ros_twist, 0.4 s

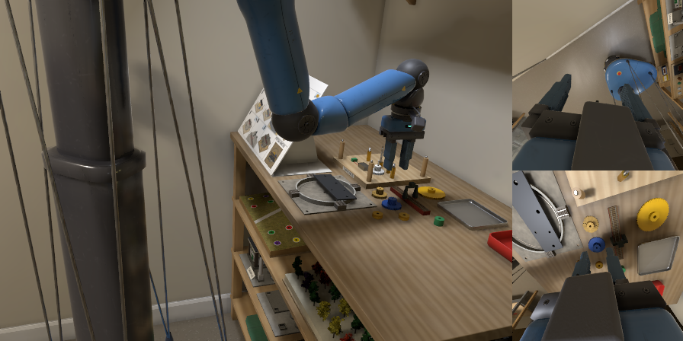R 401 -481 968, 0 0 -100, 58 -81 0, 33. L 338 416 974, 0 0 -100, 0 -100 0, 94. Base. Camera -678 -551 1367, 85 36 -39, 40 -92 4

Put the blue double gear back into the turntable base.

right_twist: {linear: {x: -0.047, y: -0.017, z: -0.103}, angular: {x: 0.01, y: -0.01, z: 0.14}}
right_gripper: {position: 0.033}
left_twist: {linear: {x: 0.000, y: 0.000, z: 0.000}, angular: {x: 0.00, y: 0.00, z: 0.00}}
left_gripper: {position: 0.094}
cmd_vel: {linear: {x: 0.000, y: 0.000}, angular: {z: 0.000}}
